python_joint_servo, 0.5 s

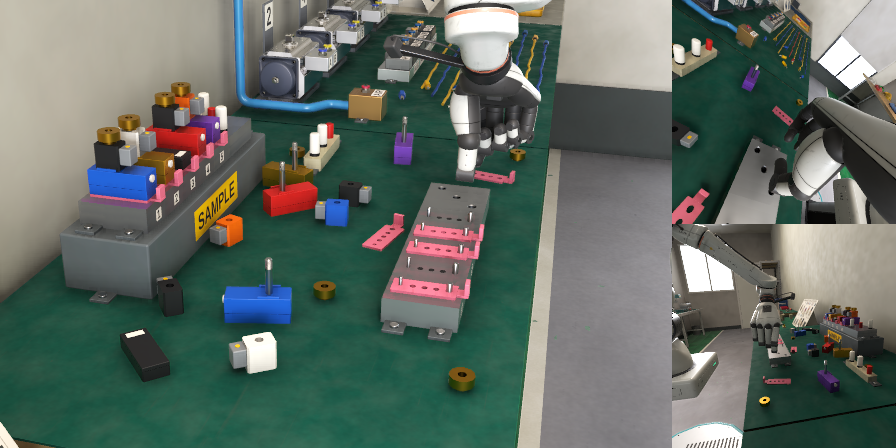R joints -12 5 122 -61 83 102, 478 -48 56, -1 0 -100, -10 -100 0, 20, tips 24 37 155, 24 96 156, 9 61 105, -14 58 94, -30 56 84. Torso joints 396. Base. Camera 350 1157 517, 24 -88 -41, -96 -27 2
arm.servo_j([-0.206, 0.086, 2.136, -1.073, 1.454, 1.777])
arm.gripper.move(0.020)
arm.move_thumb(0.024, 0.037, 0.155)
arm.move_index(0.024, 0.096, 0.156)
arm.move_middle(0.009, 0.061, 0.105)
arm.move_ring(-0.014, 0.058, 0.094)
arm.move_little(-0.030, 0.056, 0.084)
torso.move(0.396)
base.move(0.000, 0.000, 0.000)

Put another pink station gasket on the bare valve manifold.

arm.servo_j([0.060, 0.106, 2.151, -1.111, 1.314, 1.752])
arm.move_thumb(0.024, 0.037, 0.154)
arm.move_index(0.024, 0.096, 0.157)
